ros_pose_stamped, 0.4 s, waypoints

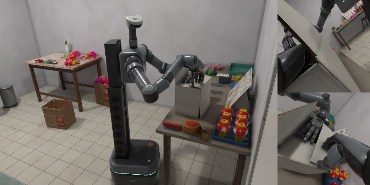R 506 -149 269, 3 2 -100, 54 84 4, 49, tips 17 14 123, 26 79 125, 6 80 124, -16 80 121. L 474 -5 176, -19 -42 -89, 40 79 -46, 47, tips 31 -86 80, 34 -145 94, 6 -154 99, -22 -146 96. Base. Camera 325 -1570 820, -15 90 -40, 99 14 -5
right_pose: {position: {x: 0.5063, y: -0.1491, z: 0.2687}, orientation: {x: 0.284, y: 0.959, z: 0.016, w: 0.010}}
right_gripper: {position: 0.0486}
right_thumb: {thumb_x: 0.0169, thumb_y: 0.0143, thumb_z: 0.1233}
right_index: {index_x: 0.0265, index_y: 0.0788, index_z: 0.1246}
right_middle: {middle_x: 0.0056, middle_y: 0.0800, middle_z: 0.1244}
right_ring: {ring_x: -0.0156, ring_y: 0.0803, ring_z: 0.1208}
left_pose: {position: {x: 0.4744, y: -0.0048, z: 0.1762}, orientation: {x: -0.223, y: -0.946, z: 0.230, w: 0.046}}
left_gripper: {position: 0.0469}
left_thumb: {thumb_x: 0.0309, thumb_y: -0.0863, thumb_z: 0.0800}
left_index: {index_x: 0.0336, index_y: -0.1451, index_z: 0.0938}
left_middle: {middle_x: 0.0056, middle_y: -0.1542, middle_z: 0.0991}
left_ring: {ring_x: -0.0220, ring_y: -0.1458, ring_z: 0.0956}
base: {forward: 0.0000, left: 0.0000, turn_left: 0.000}

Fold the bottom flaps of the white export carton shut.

right_pose: {position: {x: 0.5102, y: -0.1453, z: 0.2490}, orientation: {x: 0.283, y: 0.959, z: 0.015, w: 0.009}}
right_gripper: {position: 0.0335}
right_thumb: {thumb_x: 0.0179, thumb_y: 0.0259, thumb_z: 0.1224}
right_index: {index_x: 0.0263, index_y: 0.0784, index_z: 0.1245}
right_middle: {middle_x: 0.0056, middle_y: 0.0799, middle_z: 0.1244}
right_ring: {ring_x: -0.0155, ring_y: 0.0805, ring_z: 0.1208}
left_pose: {position: {x: 0.4726, y: -0.0069, z: 0.1655}, orientation: {x: -0.220, y: -0.941, z: 0.249, w: 0.060}}
left_gripper: {position: 0.0453}
left_thumb: {thumb_x: 0.0297, thumb_y: -0.0861, thumb_z: 0.0806}
left_index: {index_x: 0.0333, index_y: -0.1461, index_z: 0.0925}
left_middle: {middle_x: 0.0056, middle_y: -0.1505, middle_z: 0.1055}
left_ring: {ring_x: -0.0220, ring_y: -0.1482, ring_z: 0.0912}
